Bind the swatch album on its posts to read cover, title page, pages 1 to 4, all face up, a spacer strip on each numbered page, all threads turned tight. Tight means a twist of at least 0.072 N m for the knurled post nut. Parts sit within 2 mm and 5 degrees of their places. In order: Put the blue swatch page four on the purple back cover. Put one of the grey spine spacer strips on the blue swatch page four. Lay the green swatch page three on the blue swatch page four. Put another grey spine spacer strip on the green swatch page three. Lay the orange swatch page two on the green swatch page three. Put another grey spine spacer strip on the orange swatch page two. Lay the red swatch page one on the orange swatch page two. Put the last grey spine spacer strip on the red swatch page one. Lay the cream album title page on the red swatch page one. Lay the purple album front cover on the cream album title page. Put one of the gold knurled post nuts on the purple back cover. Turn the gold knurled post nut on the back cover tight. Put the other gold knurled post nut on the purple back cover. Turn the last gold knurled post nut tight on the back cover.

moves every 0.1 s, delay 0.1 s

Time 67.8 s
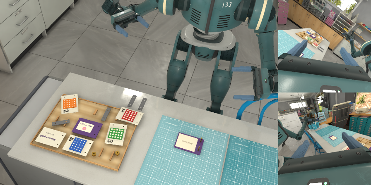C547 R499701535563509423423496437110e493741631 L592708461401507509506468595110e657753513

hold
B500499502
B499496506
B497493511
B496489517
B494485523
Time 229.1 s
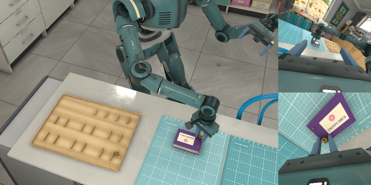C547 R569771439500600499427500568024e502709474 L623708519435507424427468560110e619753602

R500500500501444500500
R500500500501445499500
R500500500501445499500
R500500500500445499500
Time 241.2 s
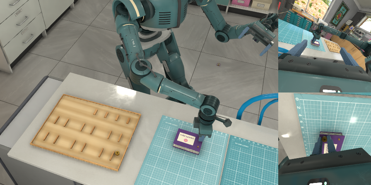C547 R569771439500600500475500403017e502706473 L623708519435507424427468560110e619753602

R500502500499554500500
R500502500499553500500
R500502500500553500500
R500502500500553500500
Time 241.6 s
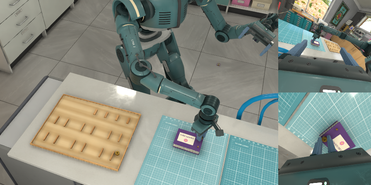C547 R569771439500600499420500440017e502707473 L623708519435507424427468560110e619753602

R500502500499552501500
R500502500499552501500
R500502500500553501500
R499502500500554500500
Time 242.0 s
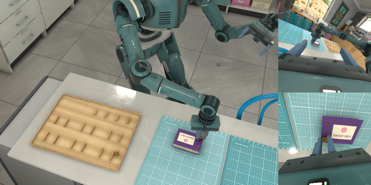C547 R569771439500600499403500523017e502708474 L623708519435507424427468560110e619753602

R499502500499552500500
R499502500500553501500
R499502500500553501500
R499502500500552501500
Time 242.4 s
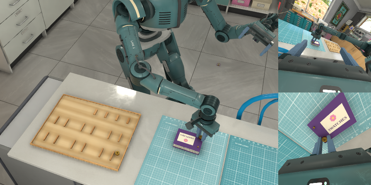C547 R569771439500600499439501579017e502709474 L623708519435507424427468560110e619753602

R499502500500552501500
R499502500500550501500
R499502500500532501500
hold
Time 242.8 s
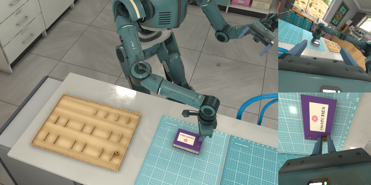C547 R569771439500600500510500600017e502710474 L623708519435507424427468560110e619753602

hold
R499502501500500500500
hold
hold
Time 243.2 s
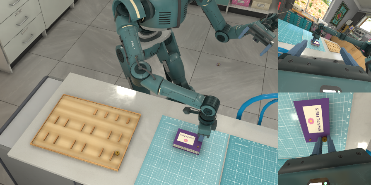C547 R569771439500600500521500598017e502710474 L623708519435507424427468560110e619753602

R499502500500499501510
R499502500500499500507
hold
hold
hold
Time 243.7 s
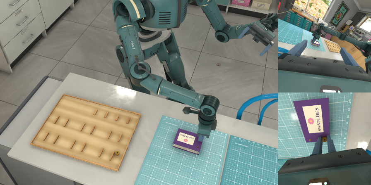C547 R569771439501600499521501598017e502710474 L623708519435507424427468560110e619753602

hold
R500500500500496500500
R501499500500478500500
R501499500500459500500
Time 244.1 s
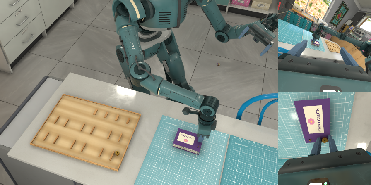C547 R568771439500600499507501600024e502710474 L623708519435507424427468560110e619753602

R500499500501450500500
R500500500501448500500
R500500500500447500500
R500500500500447499500
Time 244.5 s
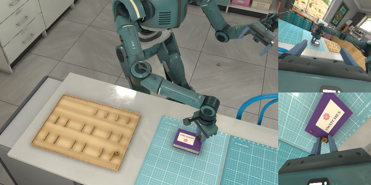C547 R569771439500600500445500584024e502709474 L623708519435507424427468560110e619753602

R500499500501447499500
R500499500501447500500
R500500500500447500500
R500500500500447500500
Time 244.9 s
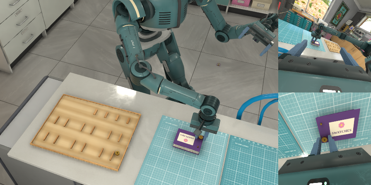C547 R569771439500600499401500511024e502708474 L623708519435507424427468560110e619753602

R500500500501448499500
R501500500501448499500
R500500499500447500500
R500499500500446500500
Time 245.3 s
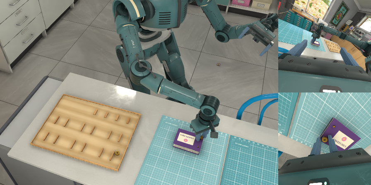C547 R569771439500600500415500447024e502707474 L623708519435507424427468560110e619753602

R500499500501447500500
R500500500501447500500
R500500500501447499500
R500500500500447499500
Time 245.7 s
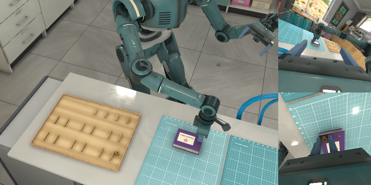C547 R569771439500600500477500403024e502706473 L623708519435507424427468560110e619753602

R500500500500448500500
R500500500500447500500
R500499500501447500500
R500499500501450500500
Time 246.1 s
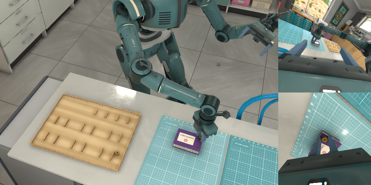C547 R569771439500600499559499419024e502705473 L623708519435507424427468560110e619753602

R500500500501468500500
hold
hold
R500500500500500500485
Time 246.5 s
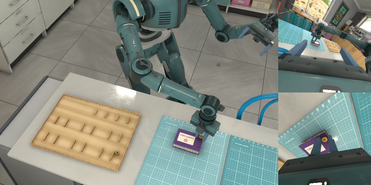C547 R569771439500600500579500439024e502705473 L623708519435507424427468560110e619753602

hold
hold
hold
R500500500500504500500
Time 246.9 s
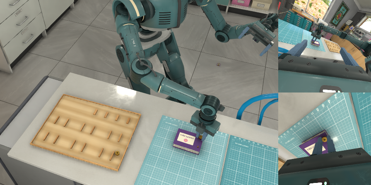C547 R569771439500600500580500439016e502705473 L623708519435507424427468560110e619753602

R500500500500519500500
R500500500499535500500
R500500500499544500500
R500500500499545500500
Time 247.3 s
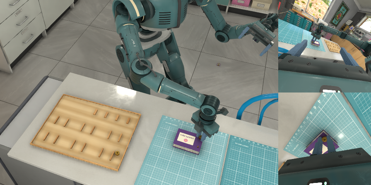C547 R569771439500600499554499416016e502705473 L623708519435507424427468560110e619753602

R500500500500546500500
R500500500500546500500
R500500500499546500500
R500500500499546501500
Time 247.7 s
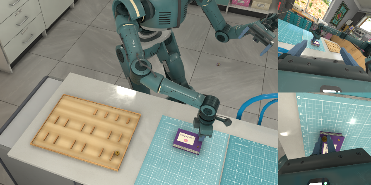C547 R569771439500600499482500402016e501706473 L623708519435507424427468560110e619753602

R500500500500546501500
R500500500500547500500
R500501500499549500500
R500501500499553500500
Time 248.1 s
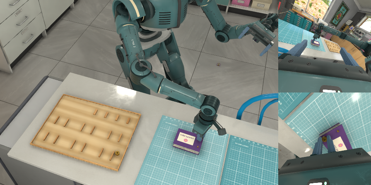C547 R569771439500600500430500429016e502707473 L623708519435507424427468560110e619753602

R500502500499555501500
R500503500500554501500
R500503500500555501500
R500504500499551500500
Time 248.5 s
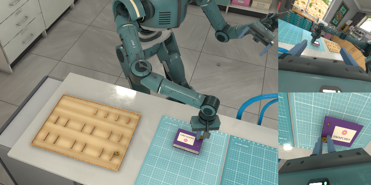C547 R569771439500600500400500500016e502707474 L623708519435507424427469560110e619753602

R500504500499533500500
R500504500500513500500
hold
hold
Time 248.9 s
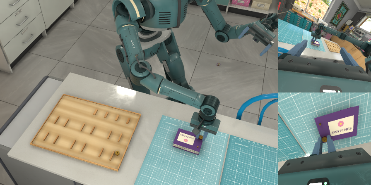C547 R569771439500600499408501539017e502708474 L623708519435507424427469560110e619753602

R500503501500512500500
R500503501500521500500
R500503500500516500500
R500503500500506501500
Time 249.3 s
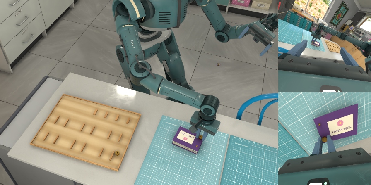C547 R569771440501600499416501555017e501708474 L623708519435507424427468560110e619753602

hold
hold
R499502500
R499501500500500500510
R500501500500500500509
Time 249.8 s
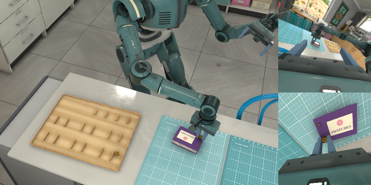C547 R569771439500600499418500557017e502708474 L623708519435507424427468560110e619753602

R500500500
hold
hold
hold
R500494500
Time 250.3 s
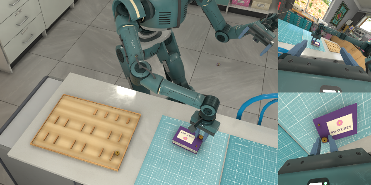C547 R568771439500600499418500557026e502709474 L623708519435507424427468560110e619753602

R498487499500499500500
R490484498501494500500
R480486496501488500500
R473492495500484500500
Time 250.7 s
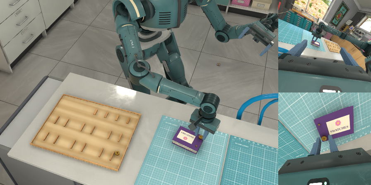C547 R567767439500600499416500554026e500707473 L623708519435507424427468560110e619753602

R470499495500482500500
R468503495500481500500
R468502494501481500500
R469502494501481500500
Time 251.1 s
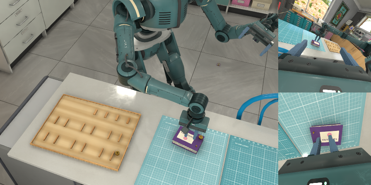C547 R555765437500600499405500531026e487706471 L623708519435507424427468560110e619753602

R470502494500481500500
R469502495500481500500
R468502495500482500500
R468502494501482500500
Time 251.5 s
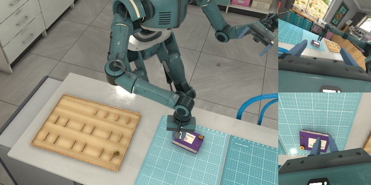C547 R541766434500600499400500503026e476705471 L623708519435507424427468560110e619753602

R469502494501481500500
R470502495500481500500
R469502495500481500500
R469502494500482500500
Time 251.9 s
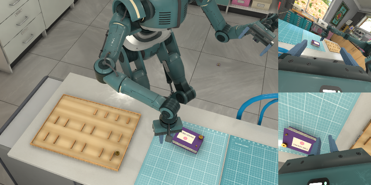C547 R526767432500600499404500472026e463704474 L623708519435507424427468560110e619753602

R468502494500482500500
R468502495500481500500
R469501495501481500500
R470502495501481500500
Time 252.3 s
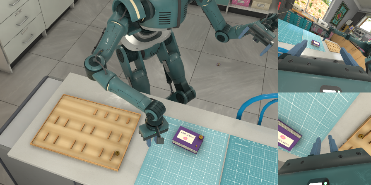C547 R514768429500600499413499450026e456703476 L623708519435507424427468560110e619753602

R469502494500481500500
R469502494500482500500
R468502494500482500500
R469503495500481499500
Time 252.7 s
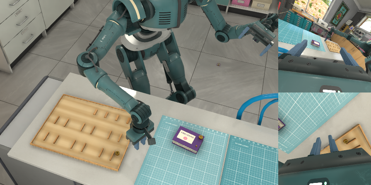C547 R501769427500600499430499428026e448701479 L623708519435507424427468560110e619753602

R468504495500481500500
R470506495500481500500
R471507495500482500500
R475506495500485500500
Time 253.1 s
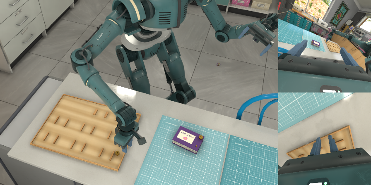C547 R488770424500600499453499412026e442700483 L623708519435507424427468560110e619753602

R481504496500489500500
R489503498500494500500
R495502500500497500500
R499501500
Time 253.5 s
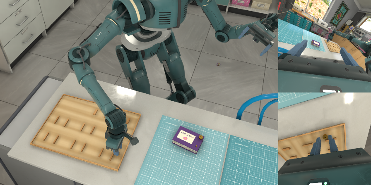C547 R480773423500600499468499405026e439700484 L623708519435507424427468560110e619753602

R500500500
hold
hold
R500503500
R500507499
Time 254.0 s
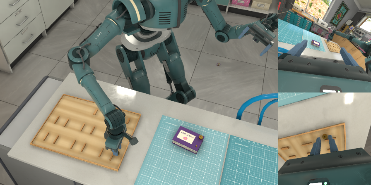C547 R479773423500600499469499405026e439700484 L623708519435507424427468560110e619753602

R501510499
R501510500
R500508500
R500505500
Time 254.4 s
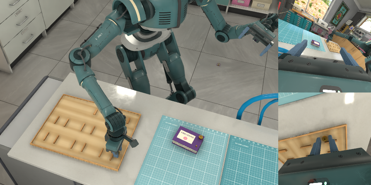C547 R480777422500600499469500405026e440701484 L623708519435507424427468560110e619753602

R500502500
hold
R500500500500500500484
hold
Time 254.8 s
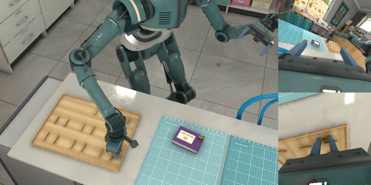C547 R480778422500600499469499405025e441701484 L623708519435507424427468560110e619753602

hold
hold
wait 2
R500494500500499500504
R501487500
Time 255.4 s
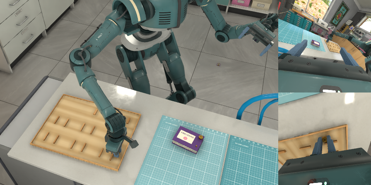C547 R480777422500600499469499405017e441701484 L623708519435507424427468560110e619753602

R505476500500499500500
R511471501500497500500
R527478501500492500500e509494493
R542489501501488500500
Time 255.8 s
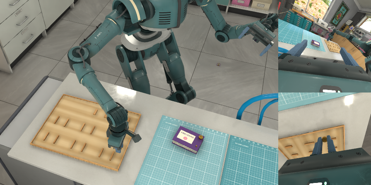C547 R483767423500600499473499404017e440699484 L623708519435507424427468560110e619753602

R551496502501486500500
R551499502500485500500
R552499502500485500500
R553499502500485500500
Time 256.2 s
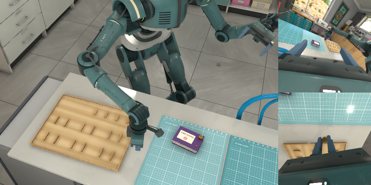C547 R504766424500600500494500400017e450700478 L623708519435507424427468560110e619753603

R551500502500486500500
R551499502500485500500
R551499502500485500500
R551499502499485499500
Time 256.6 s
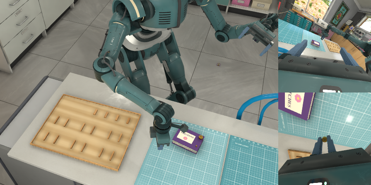C547 R526765425500600500516500401017e466702473 L623708519435507424427468560110e619753603

R551500502500485499500
R552499502500485500500
R551501502500486500500
R548503502500487500500
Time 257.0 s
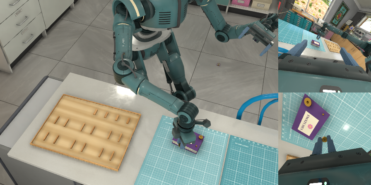C547 R548765426500600500537500407017e485703471 L623708519435507424427468560110e619753603

R539504502499489499500
R528504501499491499500
R516503500500495500500
R509501500500494500500
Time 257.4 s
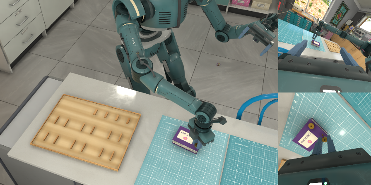C547 R563766427500600499551499414017e503704473 L623708519435507424427468560110e619753603

R504500500500479500500
R500500500500462500500
R500500500500453500500
R500500500501452499500
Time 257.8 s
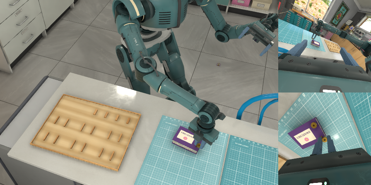C547 R565767427500600499579500439017e506703474 L623708519435507424427468560110e619753603

R500499500501451500500
R500500500500451500500
R500500500500451500500
R499500500501451500500
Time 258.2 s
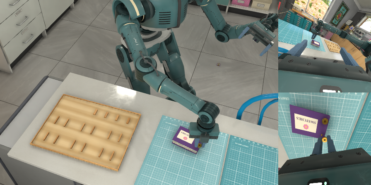C547 R565767427500600499600500506017e506703474 L623708519435507424427468560110e619753603

R500499500501452500500
R500500500501454499500
R500500500500470499500
hold
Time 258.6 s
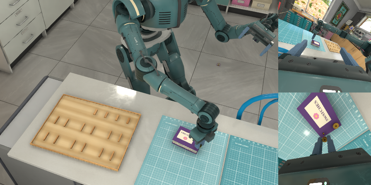C547 R565766427500600500575500567017e507703474 L623708519435507424427468560110e619753603

hold
hold
R497502502
R494503505
R494503506
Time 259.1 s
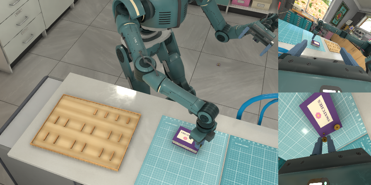C547 R564767427500600499572500569017e505703474 L623708519435507424427468560110e619753603

R496502504
R499503502
R500504501
R500504500
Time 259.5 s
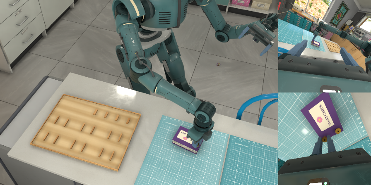C547 R563768429501600499572500569017e502704473 L623708519435507424427468560110e619753603

R500504500
R500504500
R499505500
hold
